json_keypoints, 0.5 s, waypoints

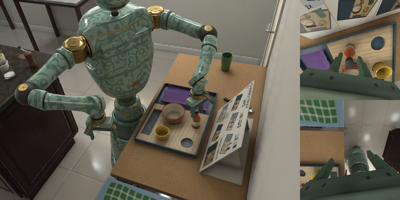R 375 -330 168, 0 -1 -100, -70 -71 0, 100. L 503 133 117, 0 1 -100, 3 -100 -1, 44. Base. Camera 1173 -567 1111, -62 39 -68, 59 80 -8
{"right": {"points": [375.1, -329.4, 288.2, 417.6, -287.3, 168.0, 333.3, -373.3, 168.4]}, "left": {"points": [503.3, 131.2, 237.3, 504.2, 100.5, 116.9, 502.0, 164.8, 117.7]}, "base": [0.0, 0.0, 0.000]}

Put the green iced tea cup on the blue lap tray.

{"right": {"points": [375.8, -330.2, 288.1, 417.2, -287.4, 167.7, 333.2, -373.6, 168.4]}, "left": {"points": [487.0, 166.8, 282.0, 487.3, 122.7, 161.8, 484.4, 211.9, 162.2]}}
